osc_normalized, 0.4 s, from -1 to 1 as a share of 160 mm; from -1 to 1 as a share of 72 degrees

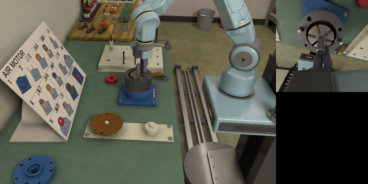R 471 108 100, 0 0 -100, 52 -85 0, 4. Base. Camera 447 932 574, 4 -81 -58, -100 -7 2

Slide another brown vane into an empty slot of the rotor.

[0.001, 0.000, -0.056, 0.000, 0.000, 0.000, 1.00, 0.000, 0.000, 0.000]
